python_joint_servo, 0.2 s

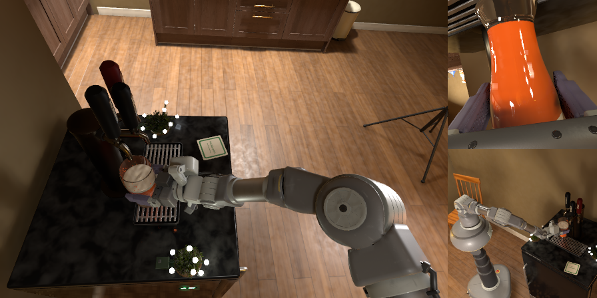R joints 41 82 35 75 -81 -31 15, 747 -89 123, 84 44 -31, -46 89 0, 82. Torso joints 305. Camera 399 29 763, 33 -47 -82, -74 -67 8
arm.servo_j([0.710, 1.439, 0.616, 1.303, -1.412, -0.548, 0.262])
arm.gripper.move(0.082)
torso.move(0.305)

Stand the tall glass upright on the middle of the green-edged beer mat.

arm.servo_j([0.716, 1.422, 0.621, 1.321, -1.402, -0.547, 0.255])
arm.gripper.move(0.068)
